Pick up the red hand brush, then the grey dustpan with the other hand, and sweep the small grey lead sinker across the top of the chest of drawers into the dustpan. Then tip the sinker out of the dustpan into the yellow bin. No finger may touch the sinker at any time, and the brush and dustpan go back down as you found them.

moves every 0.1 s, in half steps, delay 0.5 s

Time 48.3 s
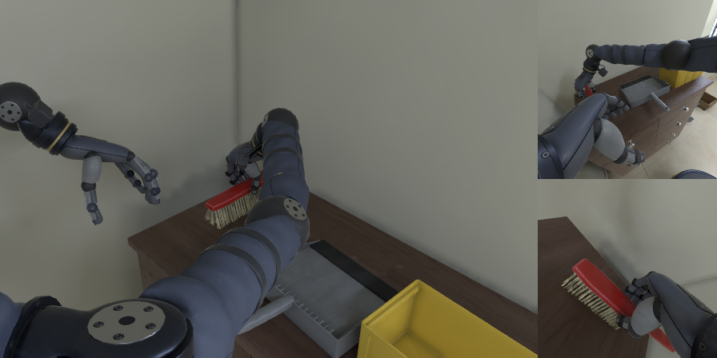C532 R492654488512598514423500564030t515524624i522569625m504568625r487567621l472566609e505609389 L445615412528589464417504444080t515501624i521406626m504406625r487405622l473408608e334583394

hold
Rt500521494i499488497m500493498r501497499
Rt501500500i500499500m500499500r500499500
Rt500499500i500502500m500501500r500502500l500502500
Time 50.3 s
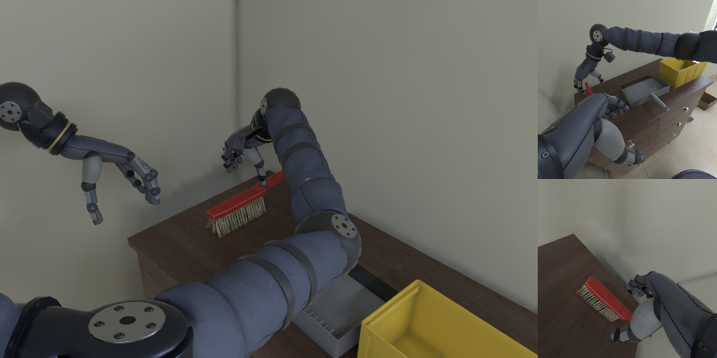C532 R492634471512598515424500565080t515499624i521594626m504594626r487595622l473592608e527607376 L445615412528589464417504444080t515501624i521406626m504406625r487405622l473408608e334583394

hold
hold
hold
hold
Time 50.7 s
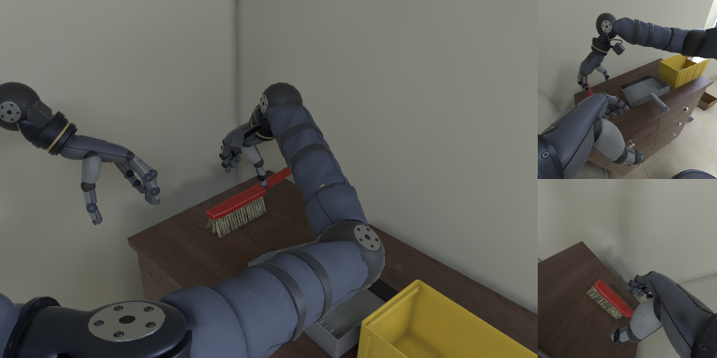C532 R491631465512598515424500565080t515499624i521594626m504594626r487595622l473592608e530607373 L444615412528589464417504444080t515501624i521406626m504406625r487405622l473408608e334583394

hold
hold
hold
hold
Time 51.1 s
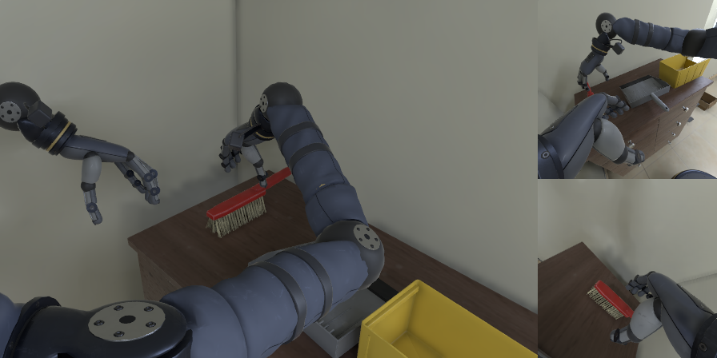C532 R491631465512598515424500565080t515499624i521594626m504594626r487595622l473592608e530607373 L444615412528589464417504444080t515501624i521406626m504406625r487405622l473408608e334583394

hold
hold
hold
hold
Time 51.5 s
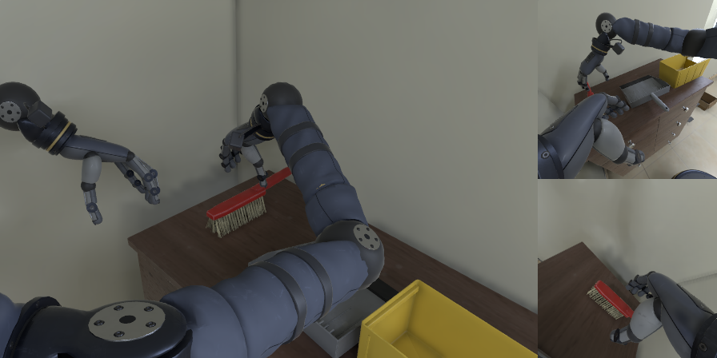C532 R491631465512598515424500565080t515499624i521594626m504594626r487595622l473592608e529607373 L444615412528589464417504444080t515501624i521406626m504406625r487405622l473408608e334583394

done
